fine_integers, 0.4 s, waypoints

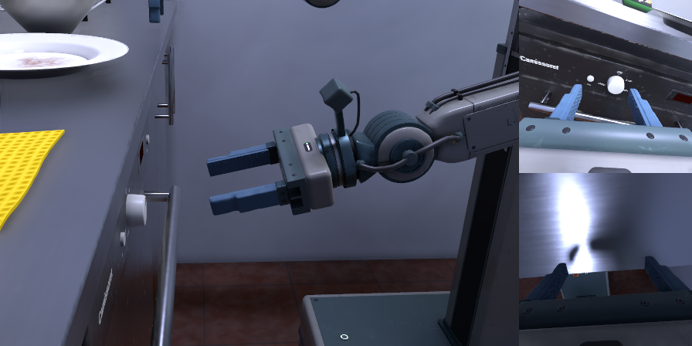R 600 -239 940, 0 0 -100, 0 -100 0, 110. L 491 380 827, 97 -2 -23, 3 -98 19, 66. Camera 515 976 1088, -11 -92 -38, -99 10 4
60012,-23917,93976,31398,-1,24,11000,49140,37960,82663,23576,2105,18521,6576

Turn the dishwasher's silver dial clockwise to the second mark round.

60031,-23916,93954,31405,-1,33,11000,52505,35046,78136,22204,-21,22259,6576
